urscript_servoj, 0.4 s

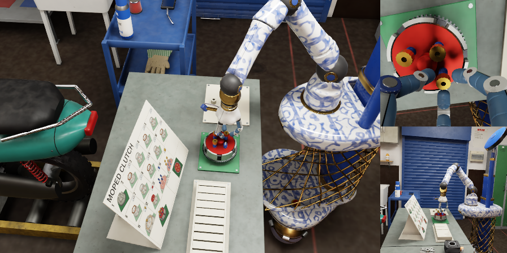R joints 26 35 49 112 -36 49 -173, 472 95 106, 0 -1 -100, -81 -59 0, 26, tips 0 -21 147, 18 11 147, -18 11 146. Torso joints 506. Base. Camera 735 972 1212, -9 -64 -76, -99 15 -1
servoj([0.4483, 0.6137, 0.8595, 1.9593, -0.6260, 0.8552, -3.0145])
rq_move(208)
set_thumb([0.000, -0.021, 0.147])
set_index([0.018, 0.011, 0.147])
set_middle([-0.018, 0.011, 0.146])
set_torso([0.506])
set_base([0.000, 0.000, 0.0000])

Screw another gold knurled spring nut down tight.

servoj([0.4725, 0.6367, 0.8996, 1.9595, -0.6652, 0.8694, -2.9434])
rq_move(229)
set_thumb([0.000, -0.015, 0.147])
set_index([0.014, 0.007, 0.147])
set_middle([-0.013, 0.007, 0.146])
